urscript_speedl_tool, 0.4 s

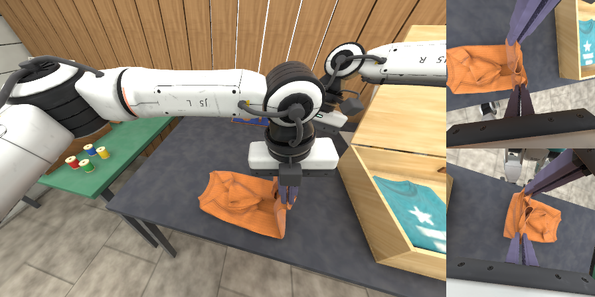R 185 322 307, -24 96 -13, -96 -21 19, 8. L 151 321 183, 27 96 2, 94 -26 -22, 4. Base. Head 0 42. Camera 1287, 0 67 74, 100 0 0

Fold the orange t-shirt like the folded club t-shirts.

speedl(in_tool([0.007, -0.030, -0.006, -0.02, -0.02, 0.06]), a=5) # right
rq_move(239) # right
speedl(in_tool([-0.005, 0.021, 0.006, 0.01, -0.02, 0.06]), a=5) # left
rq_move(251) # left
set_base([0.000, 0.000, 0.041])
set_head([0.00, 0.00])
